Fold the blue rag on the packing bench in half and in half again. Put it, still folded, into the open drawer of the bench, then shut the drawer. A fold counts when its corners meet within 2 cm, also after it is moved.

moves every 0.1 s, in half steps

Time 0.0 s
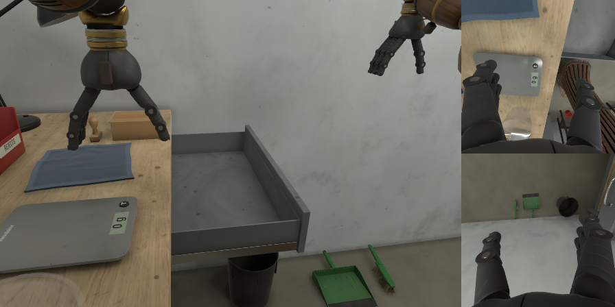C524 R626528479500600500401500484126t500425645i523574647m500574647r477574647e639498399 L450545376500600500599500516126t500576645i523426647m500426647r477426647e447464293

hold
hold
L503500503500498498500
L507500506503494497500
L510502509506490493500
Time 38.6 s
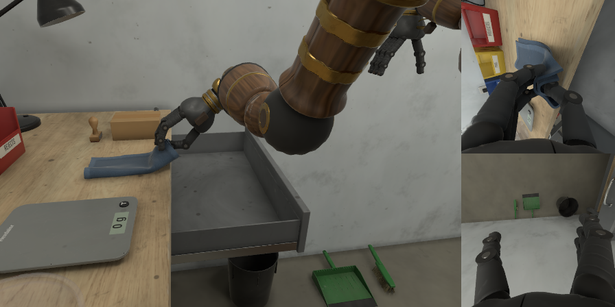C524 R626528478500600500401500484126t500425645i523574647m500574647r477574647e639498398 L458568423423562484561579513002t500510646i523503644m500491648r477500644e519527348

L455486491508500465500t500487494
L453490489506500464500
L451494489507500463500
L449496490509500463500
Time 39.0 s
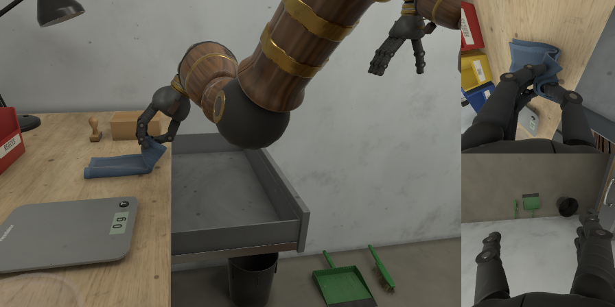C524 R626529479500600500401500484126t500425645i523574647m500574647r477574647e639498398 L449566421442581488579559516001t500510646i523503644m500491648r477500644e503523345

L445500489508500465500
L443502489506500464500
L437508487506500464500
L437510487507498469500
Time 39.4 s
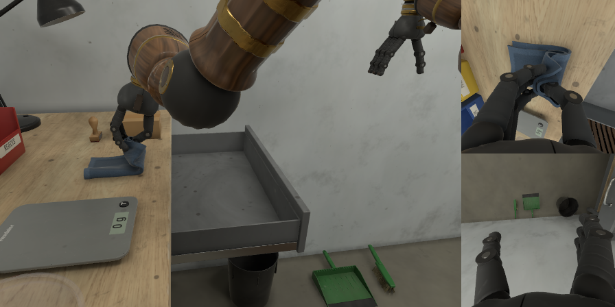C524 R626528479500600500401500484126t500425645i523574647m500574647r477574647e639498398 L435567419468595493593532518001t500510646i523503644m500491648r477501644e487515343

L462508489505498481500
hold
hold
hold
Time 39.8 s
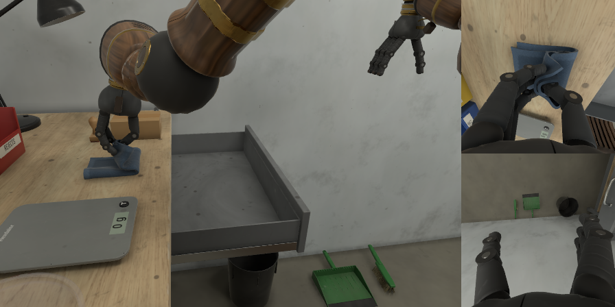C524 R626528478500600500401500484126t500425645i523574647m500574647r477574647e639498398 L430568417477597495595524520001t500510646i523503644m500491648r477501644e482511343

L500498500
hold
hold
L488502497
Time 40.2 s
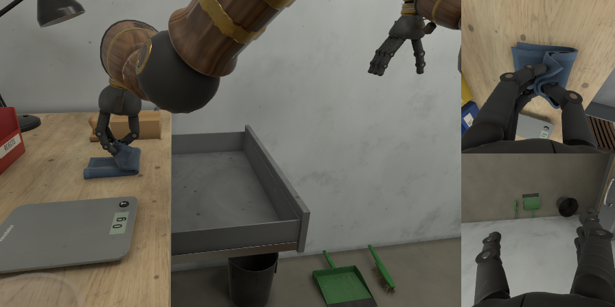C524 R626528479500600500401500484126t500425645i523574647m500574647r477574647e639498398 L430568417477597495595524520001t500510646i523503644m500491648r477501644e482511343

L479504495
L475506494
L475506494
L473506494
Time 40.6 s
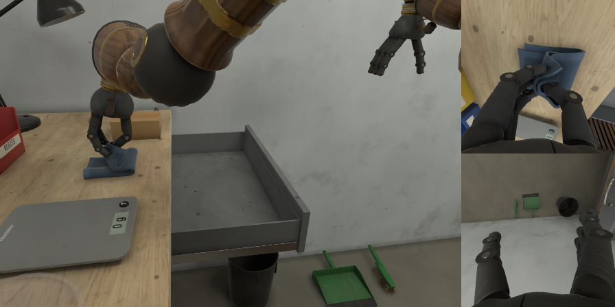C524 R626528479500600500401500484126t500425645i523574647m500574647r477574647e639498398 L425569416477597495595524520001t500510646i523503644m500491648r477501644e481509344

L473504494
L484502496
L497500497
hold
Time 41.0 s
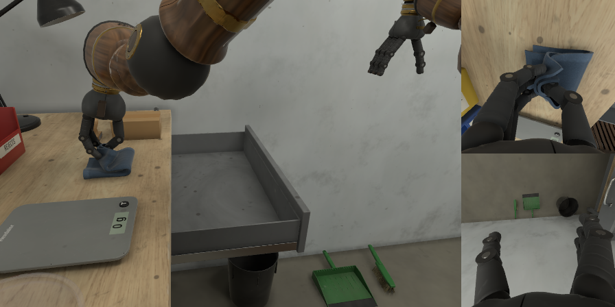C524 R626528479500600500401500484126t500425645i523574647m500574647r477574647e639498398 L422570416477597495595524520001t500510646i523503644m500491648r477501644e480508345

hold
Lm500511496
Lt500494496i500494501m500505497r500494501
Lt500507498i500481502m500493498r500483502
Lt500516499i500476502m500485498r500477502
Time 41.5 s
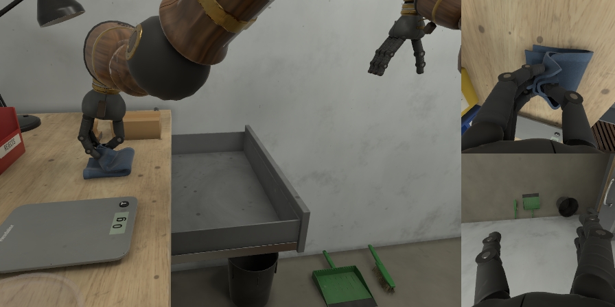C524 R626528479500600500401500484126t500425645i523574647m500574647r477574647e639498398 L422570415477597495595524520004t500511645i523498645m500489648r477495645e480508345

Lt500517500m500485499r500480502
Li500486501
Lm500495500r500494500
Lt500502500
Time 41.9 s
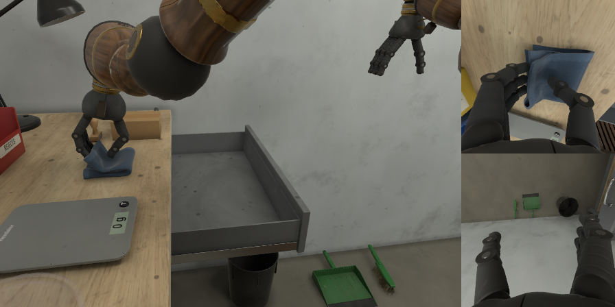C524 R626528479500600500401500484126t500425645i523574647m500574647r477574647e639498398 L422570415477597495595524520034t500526645i523477647m500475647r477476647e480508345

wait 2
L500498500i500499500
L498498500
L496496499
L494496499
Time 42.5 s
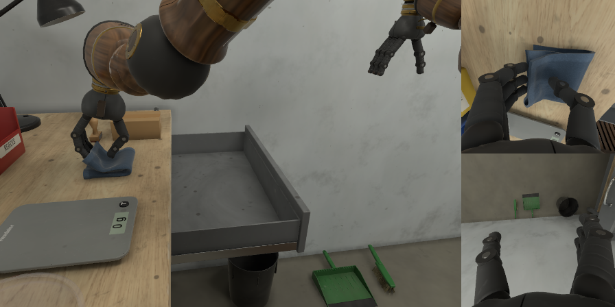C524 R626528479500600500401500484126t500425645i523574647m500574647r477574647e639498398 L421570415477597495595524520034t500527645i523475647m500475646r477475646e479507345

L494494499
L494494499
L494492499
L494480499
